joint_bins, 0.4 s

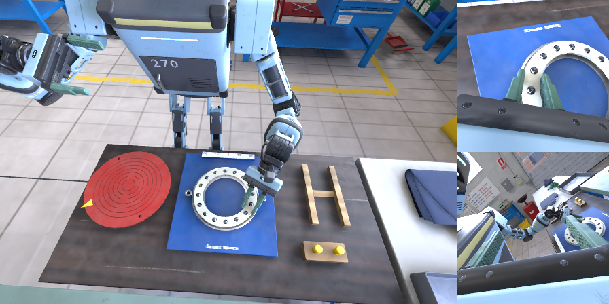R joints 55 47 -5 133 -59 59 -3, 360 -134 391, 5 100 -7, 92 -7 -39, 110. L joints 30 31 -6 113 -136 64 -12, 539 273 38, 66 -37 -66, -49 -87 -1, 28. Torso joints 430. Base. Camera 773 209 670, -57 -2 -82, -6 100 2

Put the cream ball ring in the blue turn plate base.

128 128 128 128 128 128 128 255 128 128 128 127 128 127 128 1 128 128 128 128
